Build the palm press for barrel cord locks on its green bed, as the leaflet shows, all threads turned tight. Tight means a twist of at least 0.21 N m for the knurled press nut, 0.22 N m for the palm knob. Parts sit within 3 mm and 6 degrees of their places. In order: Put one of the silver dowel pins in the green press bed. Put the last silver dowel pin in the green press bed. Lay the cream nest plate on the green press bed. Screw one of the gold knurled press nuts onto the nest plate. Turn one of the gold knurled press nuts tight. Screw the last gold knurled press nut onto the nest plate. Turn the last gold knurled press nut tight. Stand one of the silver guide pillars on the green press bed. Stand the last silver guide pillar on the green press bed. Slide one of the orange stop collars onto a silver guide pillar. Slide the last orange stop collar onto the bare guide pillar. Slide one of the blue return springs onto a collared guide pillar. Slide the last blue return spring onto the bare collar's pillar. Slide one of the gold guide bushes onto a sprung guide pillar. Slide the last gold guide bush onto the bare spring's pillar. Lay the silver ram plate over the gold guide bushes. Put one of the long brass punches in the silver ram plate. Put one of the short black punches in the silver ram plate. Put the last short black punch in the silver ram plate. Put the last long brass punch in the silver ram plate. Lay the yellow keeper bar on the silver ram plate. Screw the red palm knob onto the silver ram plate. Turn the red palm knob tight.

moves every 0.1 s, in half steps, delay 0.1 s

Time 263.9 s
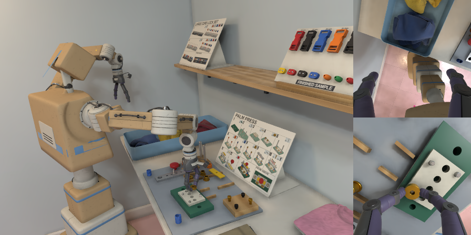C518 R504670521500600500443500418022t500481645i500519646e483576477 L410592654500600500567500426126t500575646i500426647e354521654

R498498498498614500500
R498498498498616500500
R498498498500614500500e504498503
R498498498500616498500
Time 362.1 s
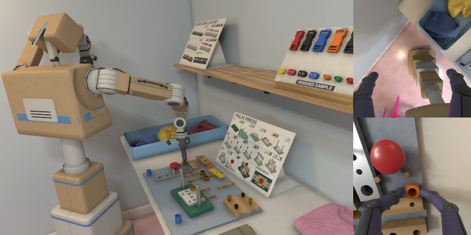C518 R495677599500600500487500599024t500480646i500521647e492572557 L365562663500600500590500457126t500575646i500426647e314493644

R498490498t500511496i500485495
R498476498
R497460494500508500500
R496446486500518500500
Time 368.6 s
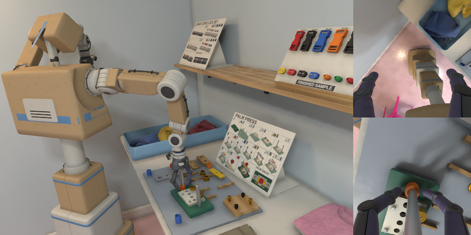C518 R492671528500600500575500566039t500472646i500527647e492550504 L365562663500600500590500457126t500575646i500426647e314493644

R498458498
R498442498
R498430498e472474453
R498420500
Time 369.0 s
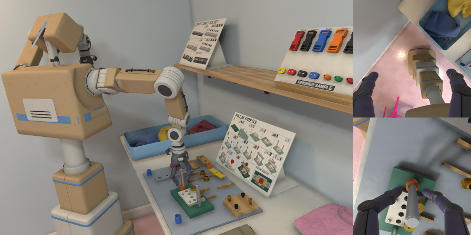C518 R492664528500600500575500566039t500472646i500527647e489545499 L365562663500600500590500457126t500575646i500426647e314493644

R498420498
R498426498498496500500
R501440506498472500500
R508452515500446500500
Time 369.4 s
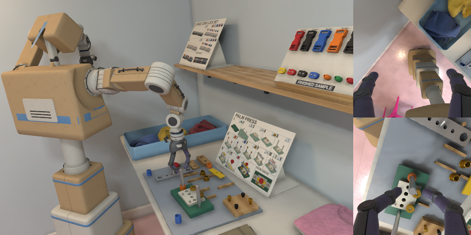C518 R492648528500600500574500567039t500472646i500527647e482539489 L365562663500600500590500457126t500575646i500426647e314493644

R520470534500432500500
R533488550498430500500
R538504562498430500500
R538514562500430500500
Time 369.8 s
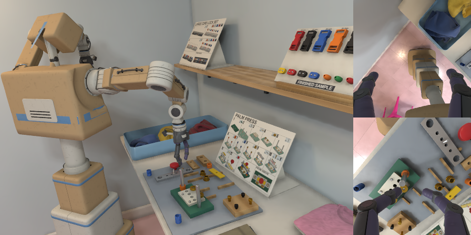C518 R496642534500600500539500592039t500472646i500527647e485539493 L365562663500600500590500457126t500575646i500426647e314493644

R538522560500430500500
R535528558500430498500
R535530558502430498500
R535530556502430498500
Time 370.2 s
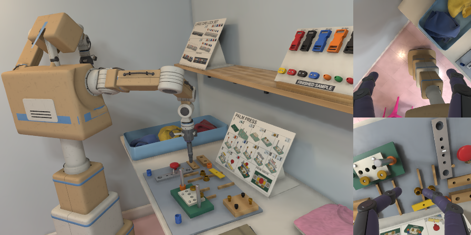C518 R505646547499600500489500599039t500472646i500527647e493546505 L365562663500600500590500457126t500575646i500426647e314493644

R535530558500428498500
R535530558500428498500
R535530558500430498500
R535530558502430498500
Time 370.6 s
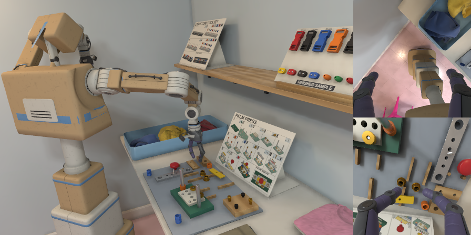C518 R513654559499600500442500582039t500472646i500527647e497553518 L365562663500600500590500457126t500575646i500426647e314493644

R535530558502430498500e508526578
R535530558500428498500
R537528558500428498500
R533528554500430498500
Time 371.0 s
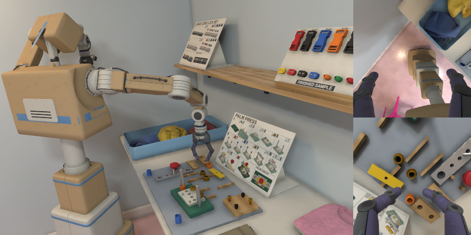C518 R521661572499600500410499543039t500472646i500527647e498559533 L365562663500600500590500457126t500575646i500426647e313493644

R530526549502430498500
R523522539502430498500
R515518524502428498500
R507512511500436496500
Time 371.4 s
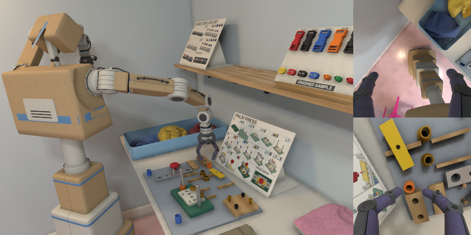C518 R527667582499600500400499493039t500472646i500527647e496565551 L365562663500600500590500457126t500575646i500426647e313493644

R500506504500458496500
hold
hold
hold
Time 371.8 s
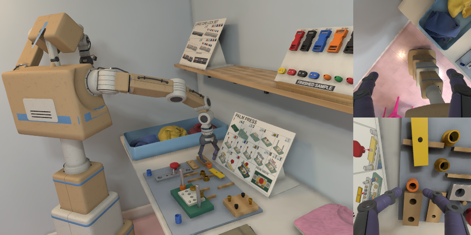C518 R529669584500600500407500463039t500472646i500527647e494566555 L365562663500600500590500457126t500575646i500426647e313493644

hold
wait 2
R494496497
hold
hold
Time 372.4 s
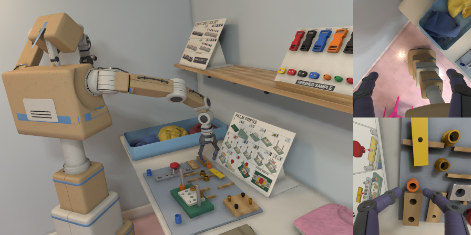C518 R528669584500600500407500463039t500472646i500527647e494566554 L365562663500600500590500457126t500575646i500426647e313493644

hold
R496506499
R494516499
R494526499
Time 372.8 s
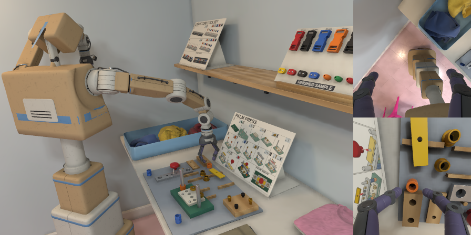C518 R528670584500600500407500463039t500472646i500527647e494567555 L365562663500600500590500457126t500575646i500426647e313493644

R496526499
R496520499
R496510499
R496502497
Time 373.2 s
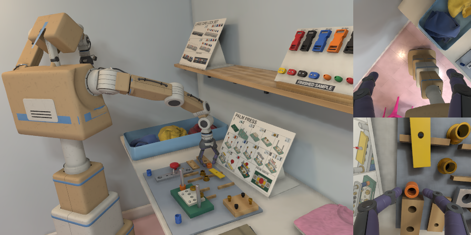C518 R528676584500600500407500463039t500472646i500527647e491572558 L365562663500600500590500457126t500575646i500426647e313493644

hold
hold
hold
Rt500505500i500495500
hold
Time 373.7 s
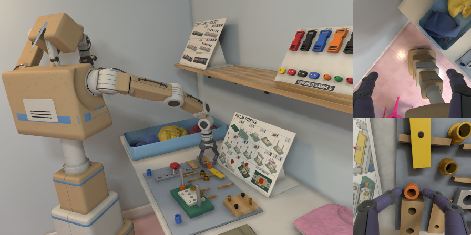C518 R528677584500600500407500463039t500472646i500527647e491572558 L365562663500600500590500457126t500575646i500426647e313493644

Rt500505500i500495500
Rt500505500i500495500
Rt500505500i500495500
Rt500505500i500495500
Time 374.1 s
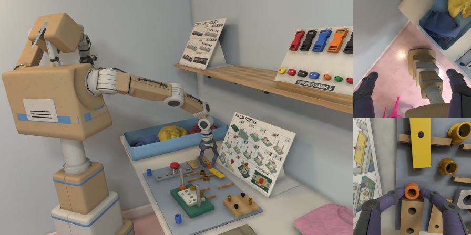C518 R528677584500600500407500463026t500479646i500521647e491572558 L365562663500600500590500457126t500575646i500426647e313493644

Rt500501500i500499500
Rt500504499i500494498
Rt500507497i500488496
Rt500510496i500485494
R496492499i500486495
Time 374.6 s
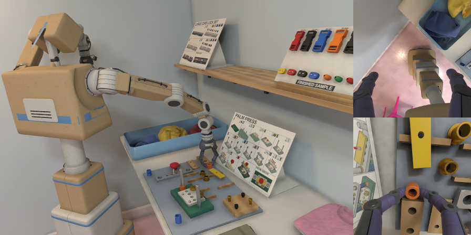C518 R528677584500600500407500463023t500481646i500520647e491572558 L365562663500600500590500457126t500575646i500426647e313493644

R496484499t500510497i500485495
R496474499
R496464497
R495454491
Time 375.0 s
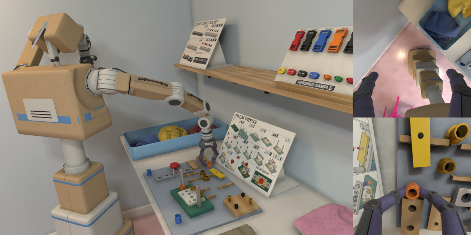C518 R528675584500600500407500463021t500481646i500519646e492570557 L365562663500600500590500457126t500575646i500426647e313493644

R494446481
R487448457500502502500
R479452430
R477458410
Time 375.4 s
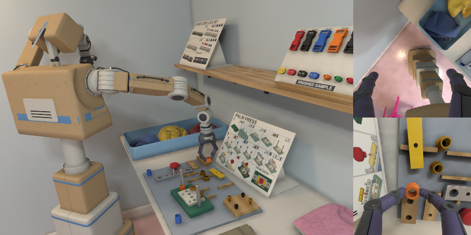C518 R527665580500600500407500464021t500481646i500519646e497562546 L365562663500600500590500457126t500575646i500426647e313493644

R476464402
R475466398
R473468401500502502500
R473468399
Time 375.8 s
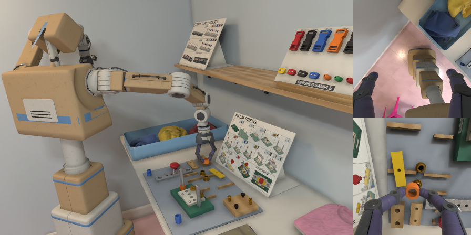C518 R523658561500600500407500464021t500481646i500519646e498554524 L365562663500600500590500457126t500575646i500426647e313493644

R475468400
R476468402
R476468402500502500500e464476422
R475468398e456480421
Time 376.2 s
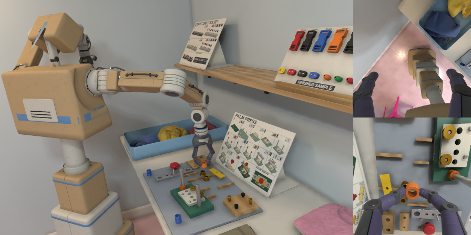C518 R518652540500600501406500465021t500481646i500519646e493548505 L365562663500600500590500457126t500575646i500426647e313493644

R474468403
R475468400500502502500
R476468402
R476468402
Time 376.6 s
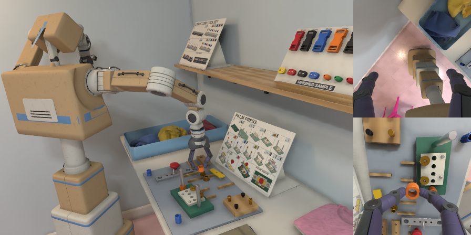C518 R514646519500600501406500466021t500481646i500519646e482542489 L365562663500600500590500457126t500575646i500426647e314493644

R475472400e443478451
R476480408498502500500
R480490422
R487502447
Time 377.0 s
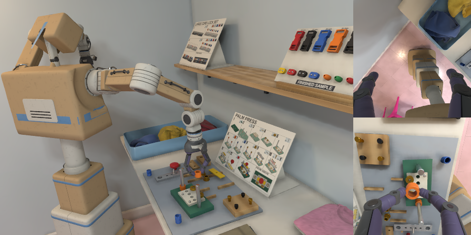C518 R509640499500600500406500467021t500481646i500519646e471537478 L365562663500600500590500457126t500575646i500426647e314493644

R493514473500502500500
R495514493
hold
R498498500
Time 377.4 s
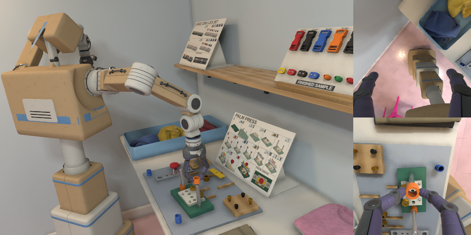C518 R508642492499600500405500468021t500481646i500519646e469537477 L365562663500600500590500457126t500575646i500426647e314493644

hold
hold
hold
hold
R500498500
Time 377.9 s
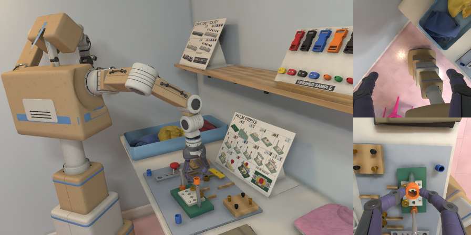C518 R508643492500600500405500468021t500481646i500519646e469537477 L365562663500600500590500457126t500575646i500426647e314493644

hold
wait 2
R498500500
R498502500
R498504500
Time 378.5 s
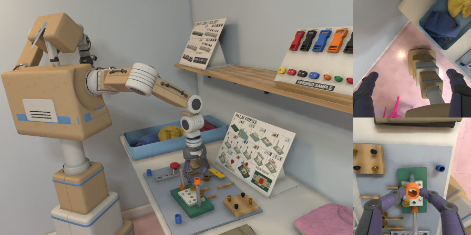C518 R508643492500600500405500468021t500481646i500519646e469537477 L365562663500600500590500457126t500575646i500426647e314493644

R498506500
R498506500
R498504500
R498502498
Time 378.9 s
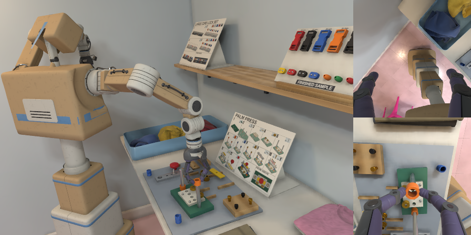C518 R508645493499600500405499468021t500481646i500519646e470538478 L365562663500600500590500457126t500575646i500426647e314493644

R496502499
R496502499
R498502500
R498500500
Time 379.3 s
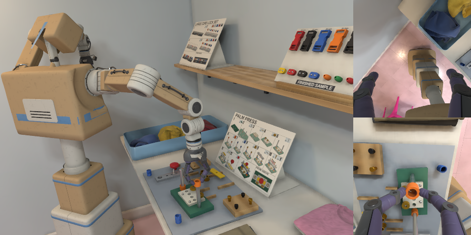C518 R508646493500600500405500468021t500481646i500519646e470539478 L365562663500600500590500457126t500575646i500426647e314493644

hold
hold
hold
R498514498
R498532498
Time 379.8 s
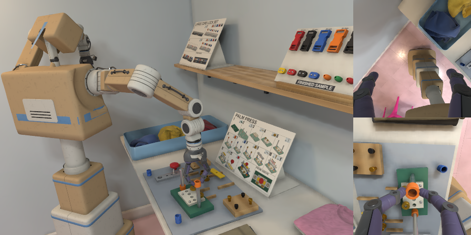C518 R508647493500600500405500468021t500481646i500519646e470539478 L365562663500600500590500457126t500575646i500426647e314493644

R498552498e517534510
R498560498e520542512
R498568500
R496564500
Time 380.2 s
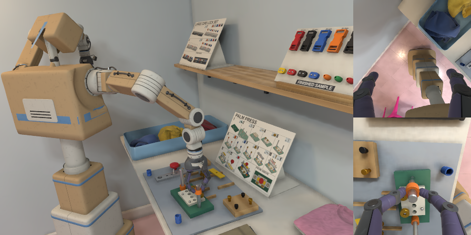C518 R508657492499600500405499468021t500482646i500519646e474545480 L365562663500600500590500457126t500575646i500426647e314493644

R498550498
R503532496500500496500e489552495
R498524498500500498500e465570480
R492518501e470560486
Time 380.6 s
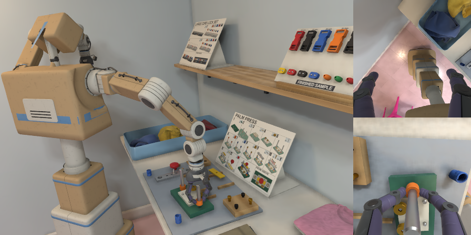C518 R509668492500600500405500468021t500482646i500519646e476554483 L365562663500600500590500457126t500575646i500426647e314493644

R494510501e485532496
R498502500
R498498500
hold
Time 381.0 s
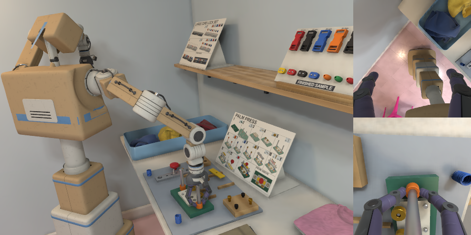C518 R508671492500600500405500468021t500482646i500519646e472562481 L365562663500600500590500457126t500575646i500426647e314493644

hold
Rt500506498i500492498
Rt500501500i500499500
Rt500498500i500502500
Rt500496500i500504500
Rt500492500i500507500
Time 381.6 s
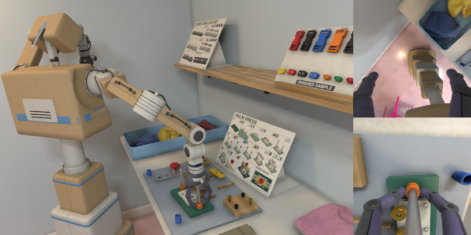C518 R508671492500600500405500468024t500481646i500521647e472562481 L365562663500600500590500457126t500575646i500426647e314493644

Rt500492500
Rt500495500i500503500
Rt500499500
R498492500
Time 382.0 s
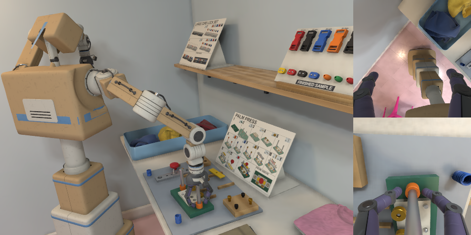C518 R508672492500600500405500468038t500472646i500527647e472562481 L365562663500600500590500457126t500575646i500426647e314493644

R498482500
R498468498
R496452499
R496438499
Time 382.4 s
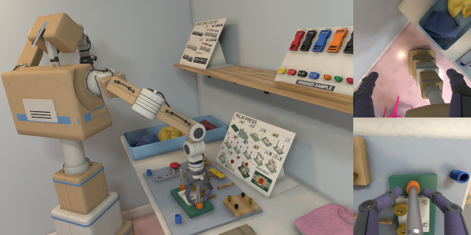C518 R508667492500600500405500468037t500473646i500527647e471559480 L365562663500600500590500457126t500575646i500426647e314493644

R496424499
R498418500e484462484
R498420500
R493430507
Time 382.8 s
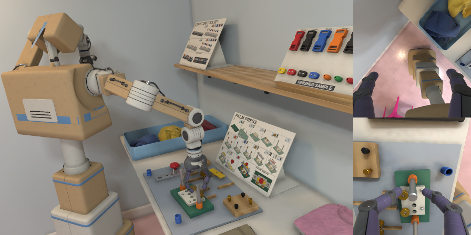C518 R508654492500600500405500468037t500473646i500527647e468551476 L365562663500600500590500457126t500575646i500426647e314493644

R482442518
R468454538
R452476565e494500497
R438490582
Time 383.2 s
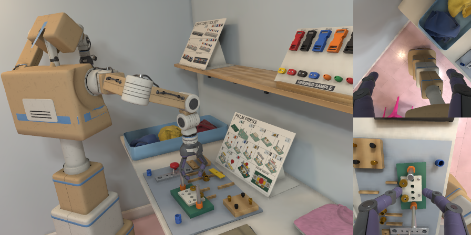C518 R504641498501600500405500468037t500473646i500527647e464545473 L365562663500600500590500457126t500575646i500426647e314493644

R433496589e520494514
R431500591
R431502591
R433504591
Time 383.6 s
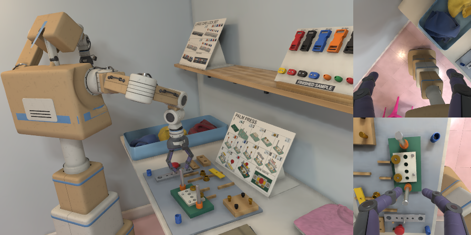C518 R491641517501600499405500468037t500473646i500527647e468545475 L365562663500600500590500457126t500575646i500426647e314492644

R431510589
R434520587
R434530587
R438534584
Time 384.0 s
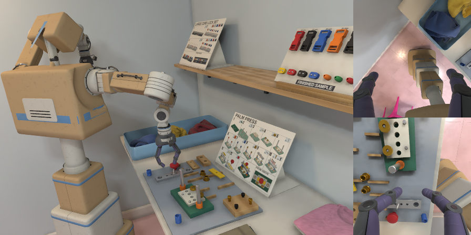C518 R477645535501600499405500468037t500473646i500527647e482547488 L365562663500600500590500457126t500575646i500426647e314492644

R436536585
R436536583e554538660
R434536583
R432538585
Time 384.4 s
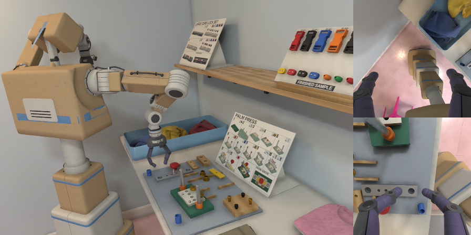C518 R464654553501600499405500468037t500473646i500527647e497552518 L365562663500600500590500457126t500575646i500426647e314493644

R436536585
R439534580
R448528565
R460524549
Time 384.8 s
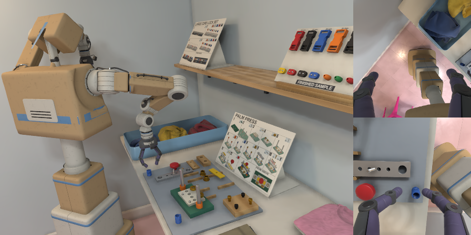C518 R452662570500600500405500468037t500473646i500527647e496563551 L365562663500600500590500457126t500575646i500426647e314493644

R473520530
R486516516
hold
hold
